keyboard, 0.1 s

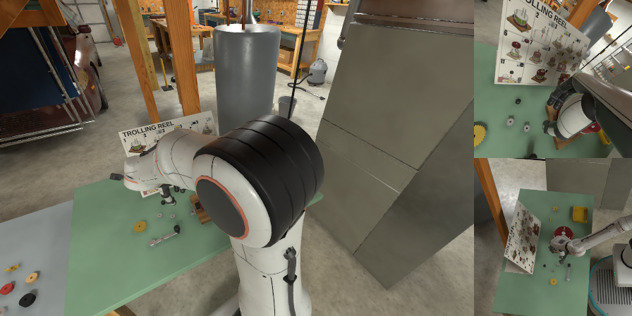R -235 610 522, 0 100 3, 19 -3 98, 40, tips 21 35 177, 34 95 178, 9 96 178, -14 57 94, -30 55 84. Base. Camera 722, 0 63 77, 100 0 0

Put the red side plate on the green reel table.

> d6 r5 w1 k1 q1 x5 thumb 1 6 -1 index 0 -4 -1 middle 0 -2 -1 ring 0 1 -3 little -1 0 -3
